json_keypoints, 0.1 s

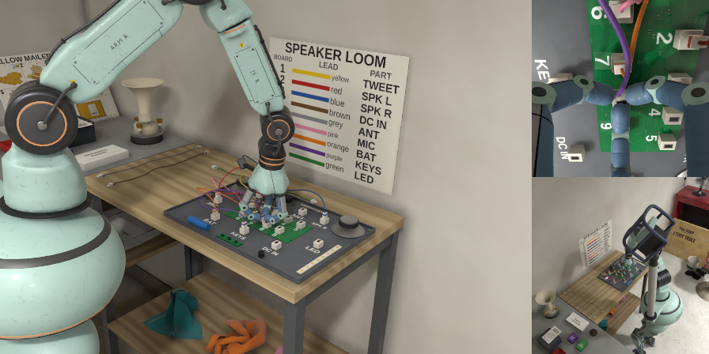R 406 -170 26, 0 13 -99, 87 -50 -6, 10, tips 0 -15 133, 12 7 134, -10 6 131. Base. Camera -412 -900 603, 69 61 -39, 67 -74 2
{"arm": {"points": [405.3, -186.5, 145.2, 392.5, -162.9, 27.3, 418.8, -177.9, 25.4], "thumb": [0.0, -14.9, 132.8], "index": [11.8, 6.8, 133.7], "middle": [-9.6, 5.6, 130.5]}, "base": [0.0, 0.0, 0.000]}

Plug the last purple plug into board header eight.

{"arm": {"points": [405.3, -186.7, 147.6, 397.1, -168.8, 28.8, 414.5, -178.7, 27.8], "thumb": [0.0, -11.4, 130.5], "index": [7.3, 2.6, 130.6], "middle": [-9.6, 5.9, 130.4]}, "base": [0.0, 0.1, 0.000]}
